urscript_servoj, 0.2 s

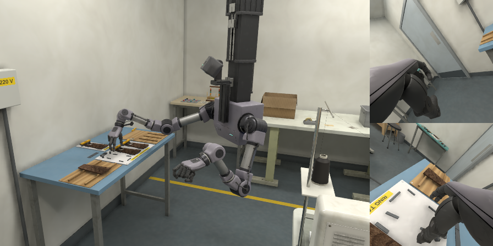R joints 61 25 53 44 -93 -50, 670 -434 71, 0 0 -100, 75 66 0, 88, tips 15 -5 124, 25 98 126, 5 98 125, -11 40 66, -27 37 59. L joints 18 11 131 7 -83 7, 548 301 132, 47 0 -88, -88 0 -47, 23, tips 15 -20 108, 23 -72 109, 5 -44 74, -11 -40 66, -27 -37 60. Torso joints 318. Base. Camera 1095 1387 773, -44 -85 -28, -89 46 1
servoj([1.0565, 0.4421, 0.9317, 0.7729, -1.6267, -0.8708]) # right
rq_move(21) # right
set_thumb([0.015, -0.005, 0.124]) # right
set_index([0.025, 0.098, 0.126]) # right
set_middle([0.005, 0.098, 0.125]) # right
set_ring([-0.011, 0.040, 0.066]) # right
set_little([-0.027, 0.037, 0.059]) # right
servoj([0.3165, 0.1879, 2.2784, 0.1277, -1.4508, 0.1235]) # left
rq_move(194) # left
set_thumb([0.015, -0.020, 0.108]) # left
set_index([0.023, -0.072, 0.109]) # left
set_middle([0.005, -0.044, 0.074]) # left
set_ring([-0.011, -0.040, 0.066]) # left
set_little([-0.027, -0.037, 0.060]) # left
set_torso([0.318])
set_base([0.000, 0.000, 0.0000])

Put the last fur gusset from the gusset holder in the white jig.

servoj([1.0618, 0.4382, 0.9242, 0.7685, -1.6244, -0.8723]) # right
set_index([0.025, 0.097, 0.126]) # right
set_middle([0.005, 0.099, 0.125]) # right
set_ring([-0.012, 0.040, 0.066]) # right
set_little([-0.027, 0.038, 0.059]) # right
servoj([0.3205, 0.1946, 2.2739, 0.1332, -1.4498, 0.1267]) # left
rq_move(193) # left
set_ring([-0.012, -0.040, 0.066]) # left
set_base([0.040, 0.035, 0.0015])
